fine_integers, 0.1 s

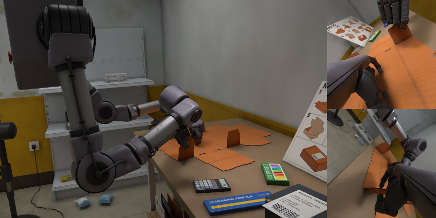R 410 -130 54, 32 -11 -94, 32 95 0, 8, tips 16 29 109, 22 59 110, 5 44 74, -11 40 66, -27 37 59. L 528 7 3, 1 -2 -100, -28 96 -2, 33, tips 16 -13 110, 24 -79 112, 5 -44 75, -11 -40 66, -27 -37 60. Base. Camera -65 -916 387, 44 87 -21, 89 -46 -5
40985,-13049,5400,4567,27625,-846,760,1583,2896,10867,2199,5938,10960,500,4373,7434,-1130,4000,6612,-2701,3746,5942,52776,727,310,-4386,31059,-321,3323,1583,-1298,10982,2377,-7887,11199,500,-4354,7474,-1129,-3987,6558,-2701,-3746,5968,0,0,0

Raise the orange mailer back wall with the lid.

40802,-13096,5343,4566,27638,-856,164,1583,3218,10862,2199,5439,10960,500,4375,7446,-1131,4000,6622,-2685,3749,5864,52243,826,-955,-4428,31099,-15,4261,1484,-898,11082,2477,-8987,11599,500,-4348,7475,-1128,-3988,6550,-2670,-3753,5960,-3,10,2
